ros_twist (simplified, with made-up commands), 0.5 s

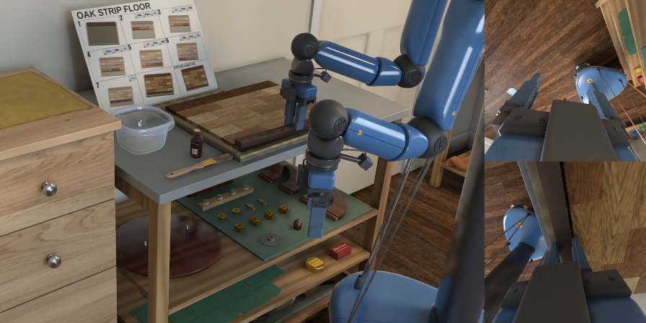R 419 -116 848, 3 3 -100, 71 -70 0, 27. L 381 457 887, 0 0 -100, 0 -100 0, 94. Base. Camera 500 1690 1626, 3 -89 -45, -100 -7 7

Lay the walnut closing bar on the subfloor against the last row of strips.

right_twist: {linear: {x: -0.005, y: 0.000, z: -0.011}, angular: {x: -0.15, y: -0.04, z: -0.01}}
right_gripper: {position: 0.000}
left_twist: {linear: {x: 0.000, y: 0.000, z: 0.000}, angular: {x: 0.00, y: 0.00, z: 0.00}}
left_gripper: {position: 0.094}
cmd_vel: {linear: {x: 0.000, y: 0.000}, angular: {z: 0.000}}
